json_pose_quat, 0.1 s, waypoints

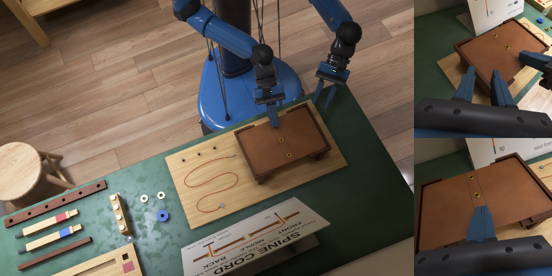R 521 -107 132, 80 -15 -58, -18 -98 0, 0. L 535 48 181, 54 -59 -59, -73 -68 1, 30. Base. Camera 997 -395 1375, -38 5 -92, 36 93 -10
{"right": {"position": [0.521, -0.107, 0.132], "rotation": [0.042, 0.885, -0.079, 0.457], "gripper": 0.000}, "left": {"position": [0.535, 0.048, 0.181], "rotation": [0.186, 0.820, -0.353, 0.410], "gripper": 0.030}, "base": [0.000, 0.000, 0.000]}

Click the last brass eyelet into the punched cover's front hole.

{"right": {"position": [0.522, -0.114, 0.147], "rotation": [0.042, 0.887, -0.081, 0.453], "gripper": 0.026}, "left": {"position": [0.559, 0.014, 0.174], "rotation": [0.179, 0.826, -0.342, 0.411], "gripper": 0.020}, "base": [0.000, 0.000, -0.001]}
